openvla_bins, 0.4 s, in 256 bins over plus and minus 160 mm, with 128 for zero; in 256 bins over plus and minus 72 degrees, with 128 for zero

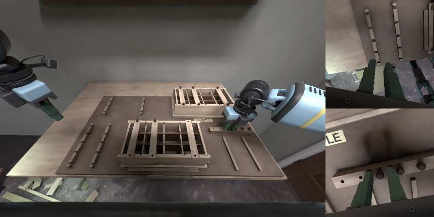R 320 92 525, 1 71 71, 100 0 -1, 25. L -343 22 346, 0 71 70, 91 30 -30, 16. Base. Head 0 45. Camera 1367, 0 -71 -71

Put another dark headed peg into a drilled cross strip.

128 128 128 128 128 128 0 128 128 128 128 128 128 37 128 128 128 128 128
